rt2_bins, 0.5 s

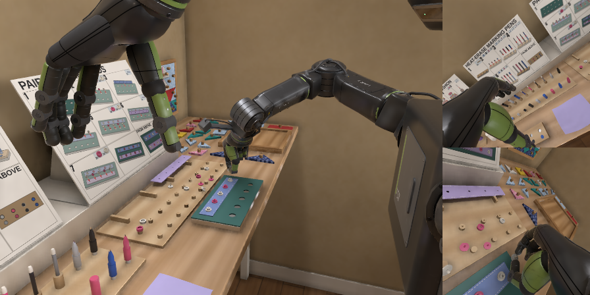R 489 -296 31, 0 0 -100, 50 -87 0, 3, tips 17 34 106, 19 58 108, 6 44 65, -10 42 59, -22 41 53. L 424 285 327, 0 0 -100, -100 0 0, 96, tips 15 12 123, 21 -106 124, 4 -106 125, -13 -107 122, -28 -104 102. Base. Camera 214 566 435, 31 -89 -34, -94 -33 0

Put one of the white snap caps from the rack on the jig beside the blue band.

0 82 149 124 128 128 146 254 128 128 128 128 128 128 128 128 128 128 128 128 128 128 128 128 128 128 128 128 128 0 128 128 128 128 128 128 128 128 128 128 128 128 128 128 128 128 128 128
